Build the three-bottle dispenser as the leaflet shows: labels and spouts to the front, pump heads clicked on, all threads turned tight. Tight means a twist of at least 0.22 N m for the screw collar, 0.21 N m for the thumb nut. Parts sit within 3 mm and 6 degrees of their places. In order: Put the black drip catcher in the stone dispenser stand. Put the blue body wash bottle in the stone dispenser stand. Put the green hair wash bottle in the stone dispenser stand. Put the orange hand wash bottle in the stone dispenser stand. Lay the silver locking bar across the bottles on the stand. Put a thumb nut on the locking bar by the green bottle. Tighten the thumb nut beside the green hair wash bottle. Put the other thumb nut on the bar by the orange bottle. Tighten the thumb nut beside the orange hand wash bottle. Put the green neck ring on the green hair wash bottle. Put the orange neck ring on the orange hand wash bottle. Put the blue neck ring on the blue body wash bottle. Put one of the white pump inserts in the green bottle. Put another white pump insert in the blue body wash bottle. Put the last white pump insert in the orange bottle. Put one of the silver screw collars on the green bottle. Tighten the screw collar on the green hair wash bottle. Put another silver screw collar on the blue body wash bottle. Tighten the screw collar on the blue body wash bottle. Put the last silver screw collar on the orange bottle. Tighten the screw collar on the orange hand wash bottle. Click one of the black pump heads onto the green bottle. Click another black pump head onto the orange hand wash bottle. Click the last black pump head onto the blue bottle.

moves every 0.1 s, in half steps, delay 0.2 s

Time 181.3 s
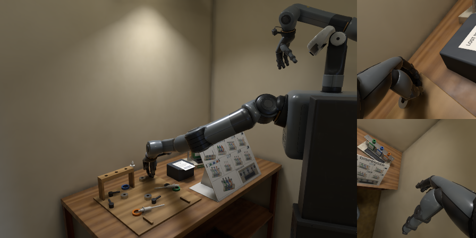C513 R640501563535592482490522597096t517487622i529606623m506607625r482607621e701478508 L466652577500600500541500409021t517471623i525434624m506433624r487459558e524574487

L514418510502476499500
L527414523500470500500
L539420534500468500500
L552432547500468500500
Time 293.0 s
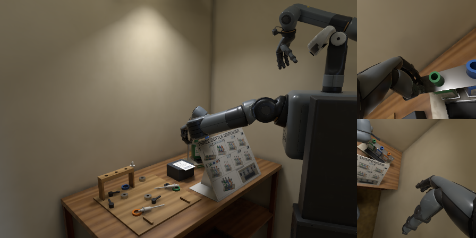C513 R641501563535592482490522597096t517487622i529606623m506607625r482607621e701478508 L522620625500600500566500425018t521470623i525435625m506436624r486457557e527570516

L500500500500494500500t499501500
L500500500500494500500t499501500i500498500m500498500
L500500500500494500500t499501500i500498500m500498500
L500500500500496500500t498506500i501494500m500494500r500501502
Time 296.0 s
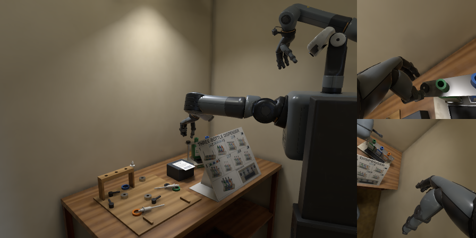C513 R640501563535592482490522597096t517487622i529606623m506607625r482607621e701479508 L521612625499600500571500430039t517481624i526426625m506426624r487460566e523543520

L492466465499536498500e481522438
L477486446499538498500e477554420
L468502440500536500500
L471514440500536500500
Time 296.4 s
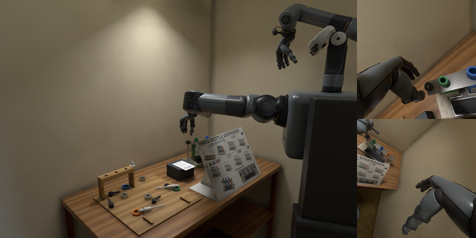C513 R641501563535592482490522597096t517487622i529606623m506607625r482607621e701478508 L521606622500600500557500418043t517483624i526424625m506424624r487460566e521542512

L475520442497538499500
L478524443497538499500
L478524443500538500500
L478526443500538500500e507530448
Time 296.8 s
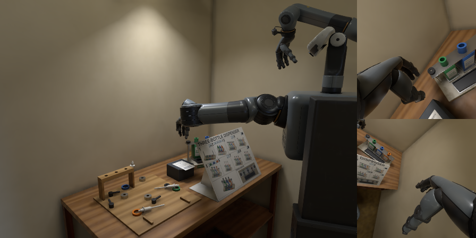C513 R640501563535592482490522597096t517487622i529606623m506607625r482607621e701479508 L514607609500600500531500405043t517483623i526424625m506424624r487460566e518552495

L479530445499536498500e509532459
L480532446499538498500e508520464
L477532446498538501500e511532469
L480530446498538501500e514540474
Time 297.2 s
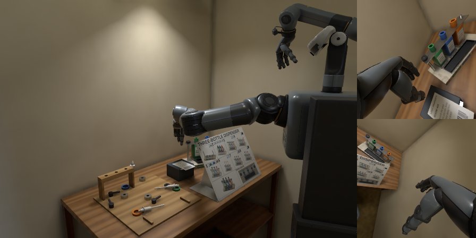C513 R640501563535592482490522597096t517487622i529606623m506607625r482607621e701478508 L509613597500600501504501400043t517483623i526424625m506424624r487460566e520557484

L481530445499538498500e511530481
L479530445499538498500
L477530446497538499500
L478530448498538501500
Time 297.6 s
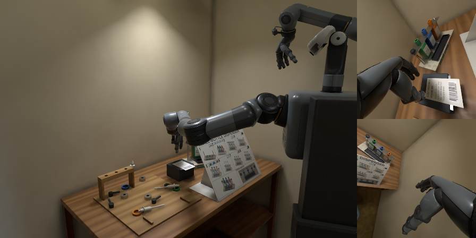C513 R640501563535592482490522597096t517487622i529606623m506607625r482607621e701478508 L504620585500600501475501403043t517483623i526424625m506424624r487460566e522564477

L478530448500538500500
L478530448500538500500
L479528445497538499500
L479528445497538499500
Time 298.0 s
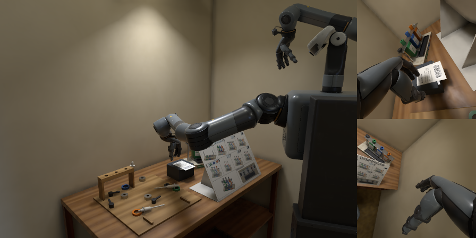C513 R640501563535592482490522597096t517487622i529606623m506607625r482607621e701478508 L499626573500600501449501414043t517483623i526424625m506424624r487460566e524568475

L478528448500538500500
L478530448500536500500
L479530445499538498500
L479528449498536501500
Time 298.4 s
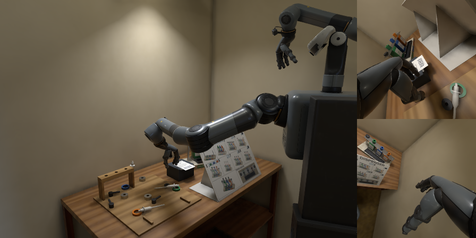C513 R640501563535592482490522597096t517487622i529606623m506607625r482607621e701478508 L494632561500600501426500432043t517483623i526424625m506424624r487460566e524570477

L482532457498530501500
L488532467498524501500
L494520480
L498504494500504500500
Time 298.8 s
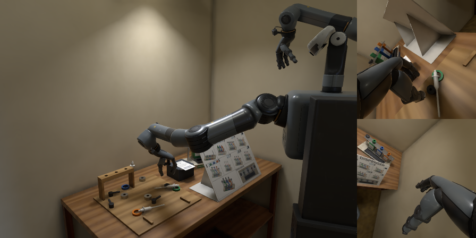C513 R640501563535592482490522597096t517487622i529606623m506607625r482607621e701478508 L489639550500600501411500454043t517483623i526424625m506424624r487460566e524571480

hold
hold
L500500500
hold
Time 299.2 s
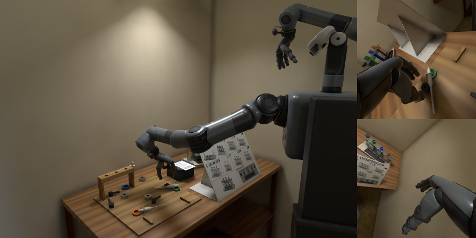C513 R640501563535592482490522597096t517487622i529606623m506607625r482607621e701478508 L488642547500600501409500459043t517483623i526424625m506424624r487460566e524572481

L500500500500502500500e493488504
L501500502500514500500e489480516
L502500503500526500500e489474526
L501498502500526500500e486474530
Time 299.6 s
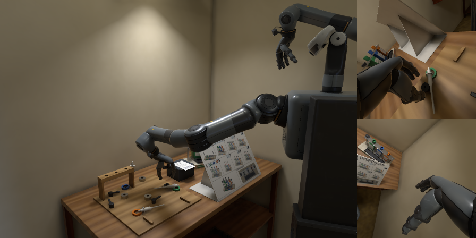C513 R640501563535592482490522597096t517487622i529606623m506607625r482607621e701478508 L488642548500600500408500461043t517483623i526424625m506424624r487460566e524571482

L500498500500516500500
hold
hold
hold
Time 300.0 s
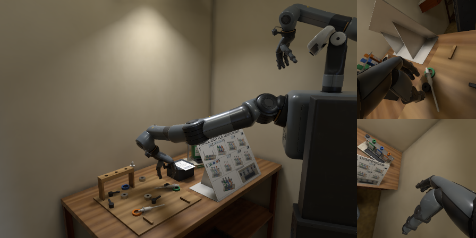C513 R640501563535592482490522597096t517487622i529606623m506607625r482607621e701478508 L489642548500600500403500476043t517483623i526424625m506424624r487460566e522566487

hold
L500520500
L500540500
L503546501
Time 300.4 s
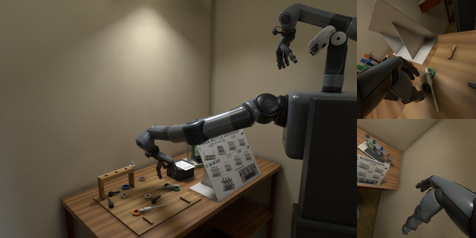C513 R640501563535592482490522597096t517487622i529606623m506607625r482607621e701478508 L489642548500600501403500476043t517483623i526424625m506424624r487460566e522566487

L503542501
L500532500
L500522500
hold
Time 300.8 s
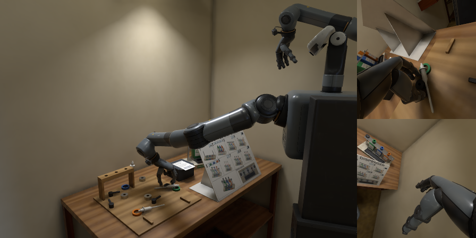C513 R640501563535592482490522597096t517487622i529606623m506607625r482607621e701478508 L489652548500600500403500476043t517483623i526424625m506424624r487460566e523571490

L502502499
L500500500
hold
hold
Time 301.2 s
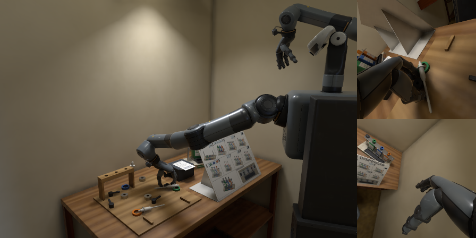C513 R640501563535592482490522597096t517487622i529606623m506607625r482607621e701478508 L489654548500600500403500476043t517483623i526424625m506424624r487460566e524573492

L500502500
L500504500
Lt499500500
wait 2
L500500500t500494500i499506500m500505500
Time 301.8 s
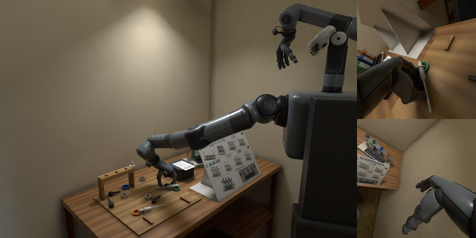C513 R641501563535592482490522597096t517487622i529606623m506607625r482607621e701478508 L489654548500600500403500476043t517483623i526424625m506424624r487460566e524573492

L500496500t500489500i499511500m500510500
Lt500495500i500502500m500502500
Lt500491498i500504499m500504499r500500497
Lt501487497i500506498m500506498
Lt500498500i500504500m500504500r500500501
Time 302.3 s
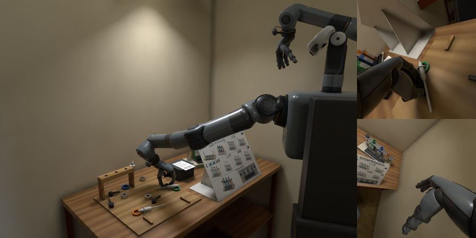C513 R640501563535592482490522597096t517487622i529606623m506607625r482607621e701478508 L489654548500600500403500476029t517475623i526430625m506430624r487460566e524573492

Lt500503501i500500501m500498501
Lt501497500i500502500m500499500r500500501
Lt501490498i500504499m500503499r500500497
Lt501489497i500505498
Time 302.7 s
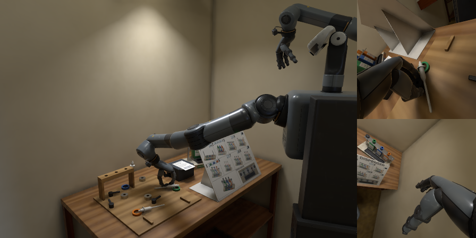C513 R640501563535592482490522597096t517487622i529606623m506607625r482607621e701478508 L489654548500600500403500476026t517474623i525431625m506432624r487460566e524573492

Lt501489497i499507498m500506498r500500497
Lr500500497
hold
L502496499m500505499r500500497
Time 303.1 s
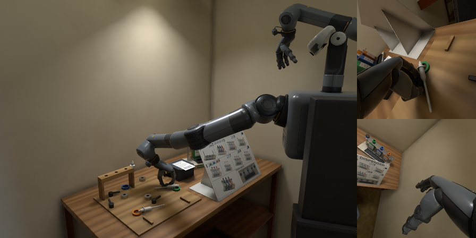C513 R640501563535592482490522597096t517487622i529606623m506607625r482607621e701478508 L489654548500600500403500476022t517471623i525432624m506433624r487460563e524573492

L502492499
L500474500500494500500r500499497
L501454502500488500500e489470472
L507436507500478500500
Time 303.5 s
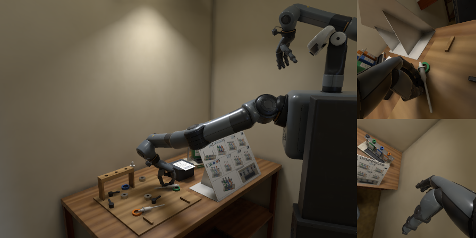C513 R640501563535592482490522597096t517487622i529606623m506607625r482607621e701478508 L489653548500600500403500475022t517471623i525432624m506433624r487460559e524572491

L516426518500468500500r500499499
L531432533500464500500
L544444546500462500500
L553460556500462500500
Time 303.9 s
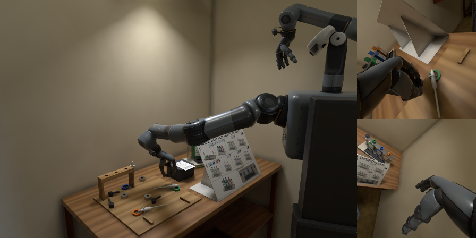C513 R640501563535592482490522597096t517487622i529606623m506607625r482607621e701478508 L491638551499600500410499457022t517471623i525432624m506433624r487458557e522565482

L559470562502462499500e506506477
L560476564502462499500e508516483
L557478563502462499500e510524489
L557476563500464500500e507518496
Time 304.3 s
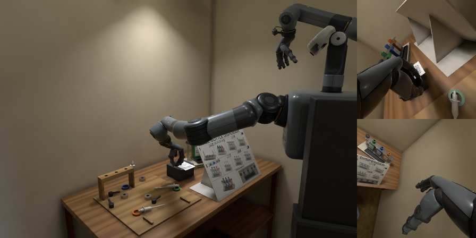C513 R640501563535592482490522597096t517487622i529606623m506607625r482607621e701478508 L504630563500600500426500433022t517471623i525432624m506433624r487458557e522562474

L560474564500462500500e499500503
L559476562500462500500e500504507
L559478562503462501500e501516513
L558476565503462501500e498510523
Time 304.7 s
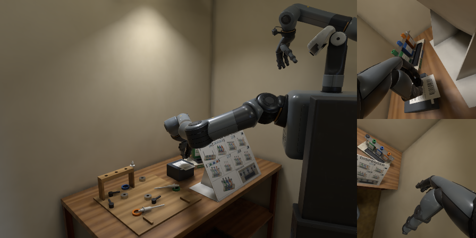C513 R640501563535592482490522597096t517487622i529606623m506607625r482607621e701478508 L517625577500600499448499415022t517471623i525432624m506433624r487458557e523565474

L558474565501462502500
L559476562501462502500
L560478564503462501500
L560476564502462499500
